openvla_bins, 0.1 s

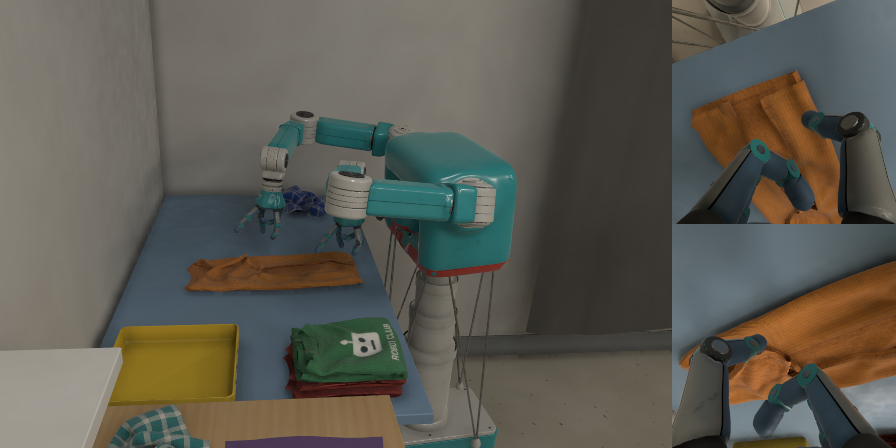R -196 25 1714, -11 96 25, 55 27 -79, 47, tips 0 -30 123, -17 0 79, 0 30 123, -98 0 106. L 32 65 1644, -4 92 38, 55 34 -76, 46, tips 0 30 123, -17 0 79, 0 -29 123, -98 0 106. Base. Camera 786, 4 -92 -38

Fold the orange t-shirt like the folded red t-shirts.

134 125 131 128 139 130 94 128 128 128 128 128 128 128 128 128 128 128 128 128 128 126 129 118 124 93 128 128 128 128 128 128 128 128 128 128 128 128 128 128 128
